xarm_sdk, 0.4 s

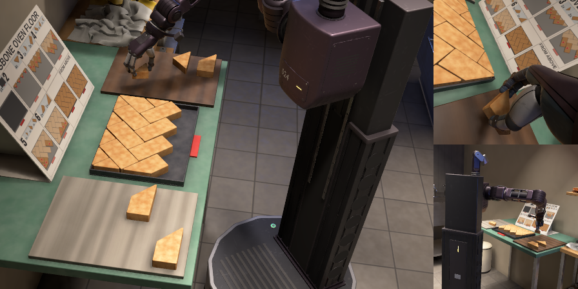R 348 -440 881, 0 0 -100, 100 6 0, 39, tips 13 11 105, 21 62 105, 5 63 105, -9 34 48, -18 34 44. Base. Camera 889 937 1876, -39 -65 -65, -89 45 8
arm.set_servo_cartesian([347.6, -439.6, 880.8, 179.8, 0.3, 93.5])
arm.set_gripper_position(411)
arm.move_thumb(12.9, 11.4, 104.7)
arm.move_index(20.8, 62.5, 105.2)
arm.move_middle(4.7, 63.4, 105.4)
arm.move_ring(-8.6, 34.0, 47.9)
arm.move_little(-17.9, 33.8, 43.6)
base.move(0.0, 0.0, 0.0)

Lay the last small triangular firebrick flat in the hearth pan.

arm.set_servo_cartesian([366.4, -345.1, 880.2, 179.6, 0.0, 122.5])
arm.set_gripper_position(254)
arm.move_thumb(13.6, 24.0, 103.3)
arm.move_index(19.3, 57.2, 104.3)
arm.move_middle(5.3, 56.6, 103.6)
arm.move_ring(-8.7, 34.6, 47.3)
arm.move_little(-17.9, 34.8, 42.6)
base.move(0.0, -0.1, 0.0)
